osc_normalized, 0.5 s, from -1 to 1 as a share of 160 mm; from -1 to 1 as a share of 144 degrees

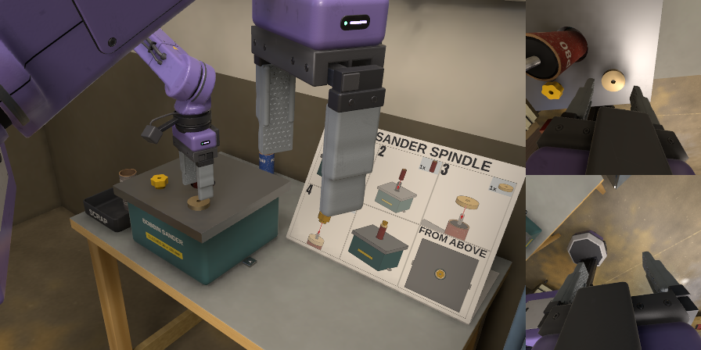R 405 -425 476, 0 0 -100, 0 -100 0, 94. L 448 79 196, 0 0 -100, 17 -99 0, 62. Base. Camera 254 -694 624, 35 82 -46, 92 -39 1

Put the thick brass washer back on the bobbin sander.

[0.000, 0.000, 0.000, 0.000, 0.000, 0.000, -1.00, 0.003, 0.000, -0.156, 0.000, 0.000, 0.000, -0.33, 0.000, 0.000, 0.000]
